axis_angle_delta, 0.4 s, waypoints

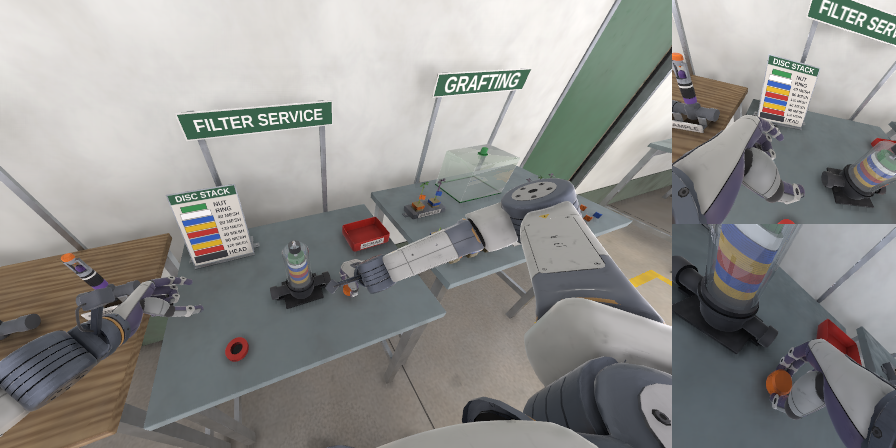R 496 -207 34, -1 0 -100, 100 0 -1, 28, tips 15 24 124, 24 69 125, 6 67 125, -10 43 56, -22 42 51. L 509 188 190, 25 -72 -64, -94 -33 0, 50, tips 15 -2 124, 15 -92 125, 6 -43 74, -10 -40 66, -22 -39 59. Base. Camera 130 -29 649, 71 -26 -65, -34 -94 0

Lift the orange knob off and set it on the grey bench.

right position: 0.0 0.0 -0.5; rotation: 0.22 -0.16 -0.96 0.2; gripper: 1.3; thumb: 0.2 1.7 -0.4; index: -0.1 -0.9 -0.2; middle: 0.0 -1.0 -0.3; ring: 0.0 0.0 0.0; little: 0.0 0.0 0.0
left position: 0.0 0.0 0.1; thumb: 0.0 0.0 0.0; index: 0.0 0.0 0.0; middle: 0.0 0.0 0.1; ring: 0.0 0.0 0.0; little: 0.0 0.0 0.0
base: 0.0 0.0 0.0
